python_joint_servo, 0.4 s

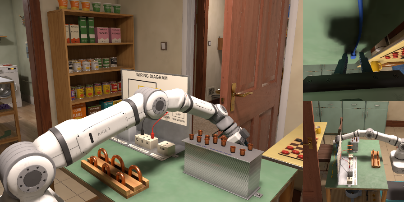R joints 5 69 43 -50 59 -89, 849 -219 836, 21 -67 -71, 95 30 0, 29. Torso joints 423. Base. Camera -118 -631 1296, 67 70 -23, 72 -69 -1
arm.servo_j([0.093, 1.210, 0.748, -0.866, 1.022, -1.554])
arm.gripper.move(0.029)
torso.move(0.423)
base.move(0.000, 0.000, 0.000)

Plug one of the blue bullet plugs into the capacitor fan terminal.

arm.servo_j([0.093, 1.213, 0.745, -0.866, 1.023, -1.555])
arm.gripper.move(0.000)
